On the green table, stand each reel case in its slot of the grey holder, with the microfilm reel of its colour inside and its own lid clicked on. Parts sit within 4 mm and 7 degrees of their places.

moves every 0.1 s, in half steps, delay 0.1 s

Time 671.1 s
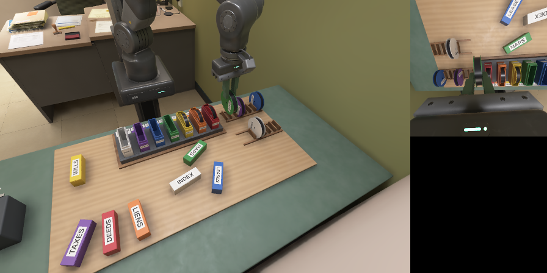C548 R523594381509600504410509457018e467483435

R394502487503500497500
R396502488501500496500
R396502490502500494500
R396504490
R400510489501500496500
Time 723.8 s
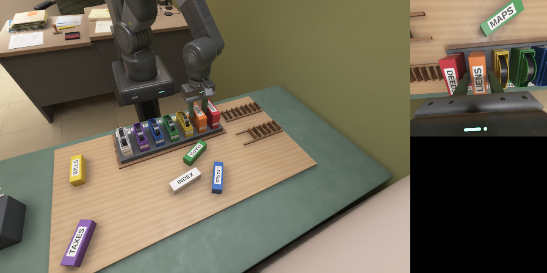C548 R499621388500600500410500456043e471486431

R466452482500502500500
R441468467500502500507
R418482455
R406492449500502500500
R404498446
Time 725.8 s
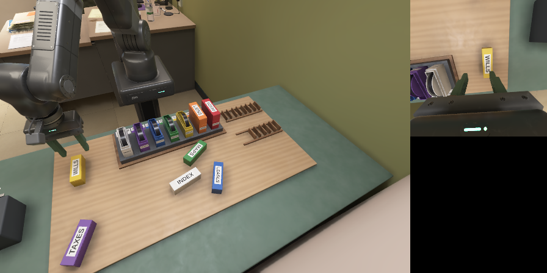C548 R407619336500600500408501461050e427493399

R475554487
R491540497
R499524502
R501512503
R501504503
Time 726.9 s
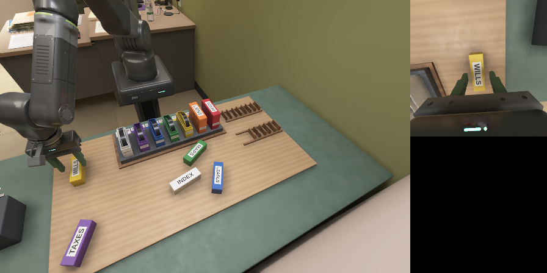C548 R402634333499600500408499461050e423502388

R501526503500502500475
R499516502
hold
R501500503
hold
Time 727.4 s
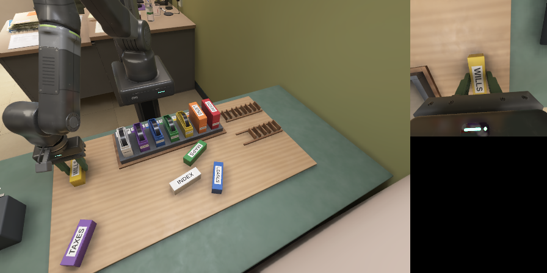C548 R402639333499600500407499462032e423506384

hold
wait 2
R501484503500500500490
R501456503
R508428507
R519410513499498502500
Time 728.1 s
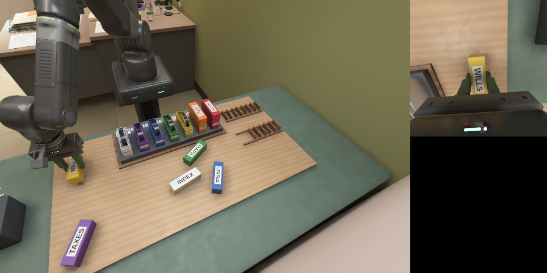C548 R403633333499600500407499462031e423503387

R538410524
R560424535501498504500
R576444545501498504500
R584462550501498504500
R587478553
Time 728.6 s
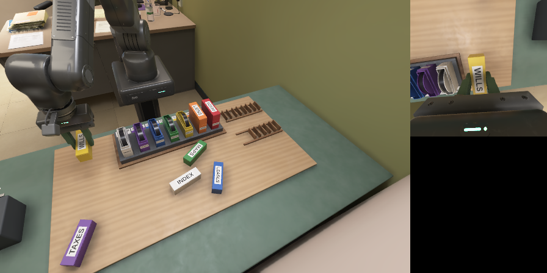C548 R417613341496600500408496461031e431489404

R591488555499498502500
R591492556499498502500
R591492556501498504500
R591492555
R591494555501498503500
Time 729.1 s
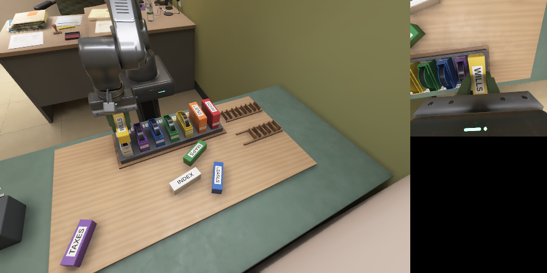C548 R442610356492600499409492459031e443483417

R591494555501498503500
R591494555501498503500
R591494555499498502500
R591494555499498502500
R588498551501498503500
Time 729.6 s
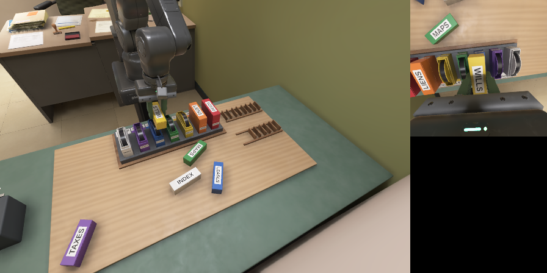C548 R468609371488599499410489457031e453481427

R581504547501498503500
R567510540501500503500
R547518529501500503500
R528520516
R511518506
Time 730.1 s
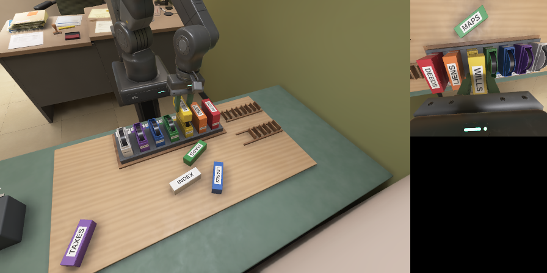C548 R486611381485599499411486456031e463482432

R501510503
R497504501
hold
hold
hold
R497504501
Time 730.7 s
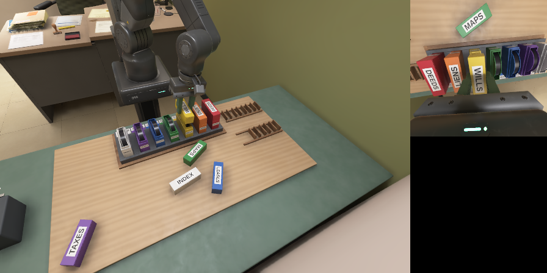C548 R487614382485599500411487456031e465483431

R500514500500498500500
R500520500
R500522500
R499518502
R499512502
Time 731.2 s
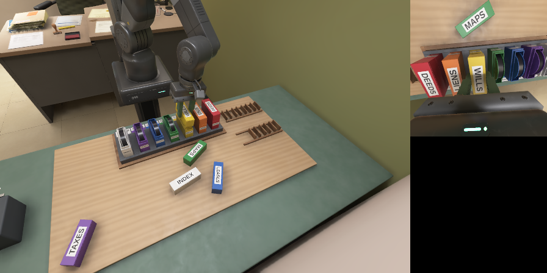C548 R487618382485599500411487456031e467485428

R497504501
R495500502
R492502504498500499500
R494506504494500498500
R497510501495500490500
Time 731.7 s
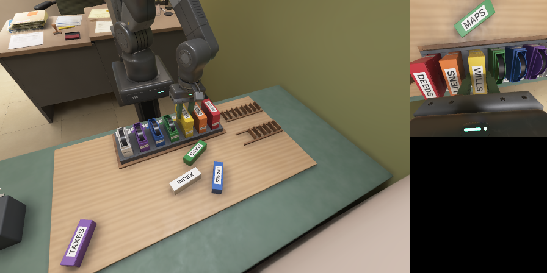C548 R486620382486599498411486456031e468486428

R499508502501500477500
R498504499506500477500
R498500499505500487500
hold
hold
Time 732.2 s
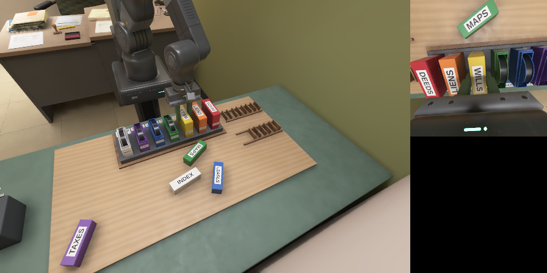C548 R486622382500600500410500456031e465485427

R499508502
R499518502
R499524502
R499530502
hold
